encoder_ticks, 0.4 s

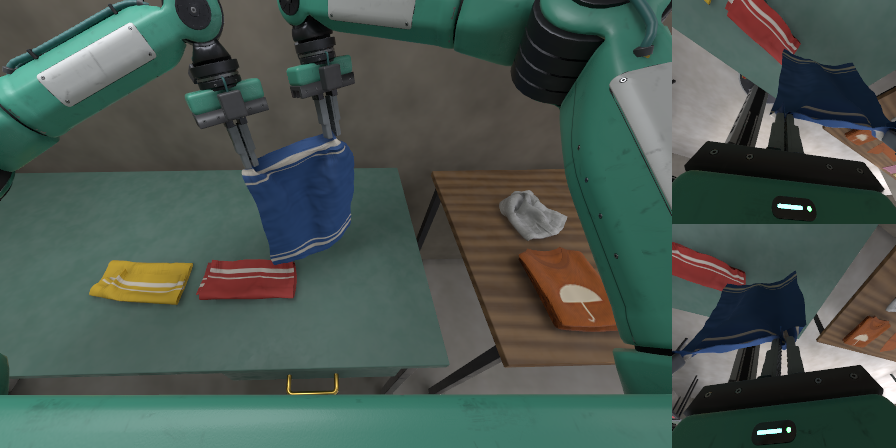R joints 111 2 -107 61 124 -105 22, 620 9 1210, -27 -18 -94, 55 -84 0, 9. L joints 92 39 -73 99 114 -105 98, 527 155 1208, -27 -18 -94, 53 -85 1, 2. Torso joints 716. Base. Head 0 50. Camera 130 1 1504, 64 0 -77, 0 -100 0
3315,2071,828,2737,3453,854,2301,9,3091,2495,1218,3177,3345,850,3169,2,716,0,0,2048,2047,2617

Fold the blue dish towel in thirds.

3346,2174,831,2916,3480,907,2429,5,3132,2481,1169,3231,3376,887,3171,0,717,0,0,2048,2047,2618
